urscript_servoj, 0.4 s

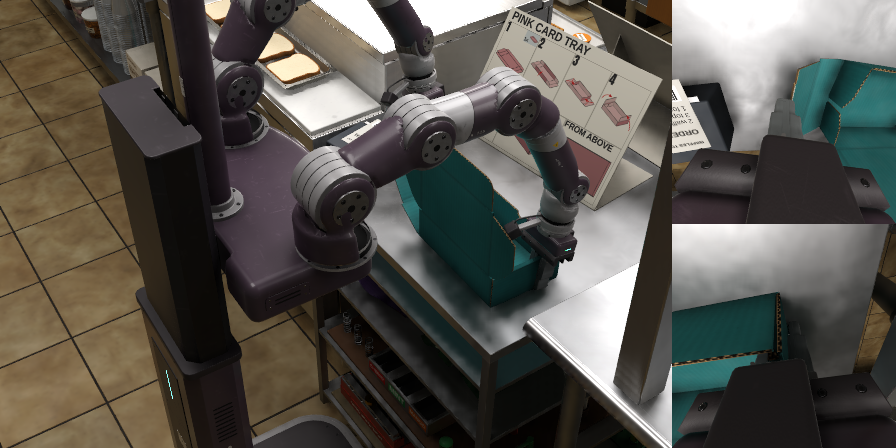R joints 1 72 6 75 2 36 -3, 492 -196 17, -16 2 -99, -1 -100 -2, 13. L joints 4 33 38 78 22 30 -24, 491 177 130, 6 -18 -98, -3 -98 18, 0. Torso joints 811. Base. Camera -469 -1185 1287, 36 68 -64, 86 -50 -4
servoj([0.0261, 1.2548, 0.1018, 1.3153, 0.0300, 0.6306, -0.0485]) # right
rq_move(220) # right
servoj([0.0664, 0.5837, 0.6606, 1.3606, 0.3795, 0.5157, -0.4156]) # left
rq_move(255) # left
set_torso([0.811])
set_base([0.000, 0.000, 0.0000])

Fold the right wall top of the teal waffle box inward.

servoj([0.0271, 1.2665, 0.1030, 1.3083, 0.0386, 0.6315, -0.0565]) # right
rq_move(244) # right
servoj([0.0398, 0.7503, 0.6323, 1.2504, 0.3682, 0.5483, -0.3735]) # left
rq_move(206) # left
set_base([0.000, 0.000, 0.0002])
